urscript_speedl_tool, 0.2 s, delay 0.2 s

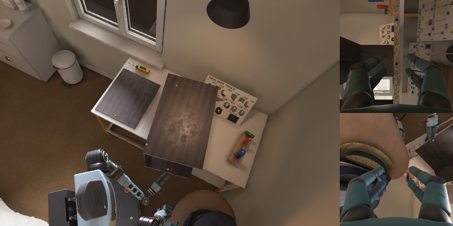R 102 1200 -33, 50 86 12, -44 13 89, 50, tips 19 -33 131, 19 33 131, -19 34 131, -19 -33 131. L 109 1700 230, 68 0 73, 0 100 0, 40, tips 19 28 131, 19 -28 131, -19 -28 131, -19 28 131. Base. Camera 2448, 7 91 40, 100 -8 0

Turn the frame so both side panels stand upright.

speedl(in_tool([0.000, 0.000, 0.000, 0.00, 0.00, 0.00]), a=5) # right
rq_move(140) # right
set_thumb([0.000, 0.000, 0.000]) # right
set_index([0.000, 0.000, 0.000]) # right
set_middle([0.000, 0.000, 0.000]) # right
set_ring([0.000, 0.000, 0.000]) # right
speedl(in_tool([-0.035, -0.004, 0.063, 0.00, 0.00, 0.00]), a=5) # left
rq_move(194) # left
set_thumb([0.000, -0.008, 0.000]) # left
set_index([0.000, 0.008, 0.000]) # left
set_middle([0.000, 0.007, 0.000]) # left
set_ring([0.000, -0.008, 0.000]) # left
set_base([0.000, 0.000, 0.00])
